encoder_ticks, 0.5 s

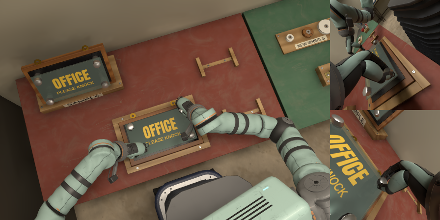R joints 45 23 -46 115 53 -116 92, 455 -20 62, 0 0 -100, 98 21 0, 16, tips 12 26 104, 17 54 105, 3 55 106. L joints 37 70 -42 125 108 -66 -20, 361 177 61, 0 -1 -100, -4 100 -1, 13, tips 20 -26 104, 14 -53 105, 2 -51 105. Torso joints 219. Base. Camera 235 139 1163, 21 -9 -97, -32 -95 2
2561,2306,1520,3359,2655,728,3090,16,12,26,104,17,54,105,3,55,106,2466,2841,1565,3469,3273,1297,1825,13,20,-26,104,14,-53,105,2,-51,105,219,0,0,2048

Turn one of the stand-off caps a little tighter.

2535,2218,1546,3331,2626,561,3259,0,17,54,92,16,33,96,4,40,100,2524,2806,1538,3406,3397,1187,1683,0,12,-55,90,17,-34,97,4,-42,100,219,0,0,2048
